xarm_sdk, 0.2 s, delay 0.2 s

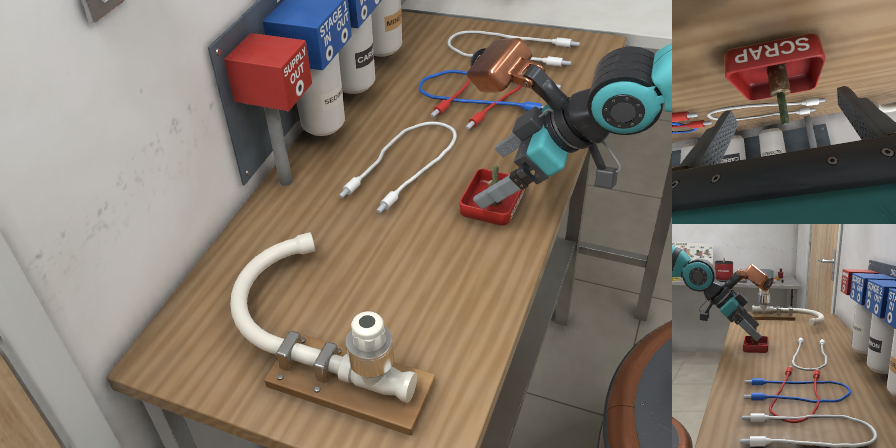R 493 114 59, 68 17 -71, -24 97 0, 110. Camera 104 885 755, 50 -55 -67, -80 -59 -11
arm.set_servo_cartesian([492.8, 113.7, 59.0, 179.8, 44.8, -166.0])
arm.set_gripper_position(850)

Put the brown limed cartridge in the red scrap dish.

arm.set_servo_cartesian([468.3, 107.4, 83.6, 179.8, 44.8, -166.0])
